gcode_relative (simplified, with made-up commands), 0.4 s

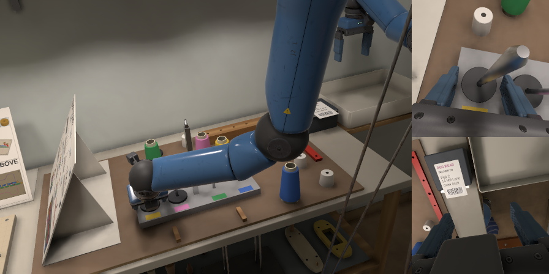R 577 -251 272, 0 0 -100, 0 -100 0, 94. L 402 506 49, 62 0 -78, 0 -100 0, 68. Base. Camera -410 529 694, 84 -21 -51, -30 -95 -10

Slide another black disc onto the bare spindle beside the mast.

T2 G91 G1 X0.4 Y-1.5 Z25.6 A1.0 B0.1 C-1.0 S67.9
